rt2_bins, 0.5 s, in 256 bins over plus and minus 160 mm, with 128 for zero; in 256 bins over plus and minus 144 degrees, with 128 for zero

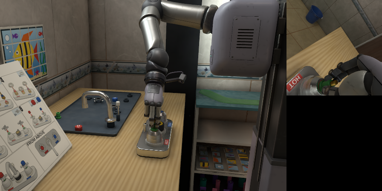R 280 137 89, 4 5 -100, -5 100 4, 6, tips 12 30 104, 20 47 105, 5 49 105, -8 36 47. Base. Camera 183 861 396, 17 -94 -29, -98 -18 1

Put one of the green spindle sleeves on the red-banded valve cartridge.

0 128 128 128 128 128 128 197 127 116 130 129 139 130 128 138 130 128 128 129 128 128 128
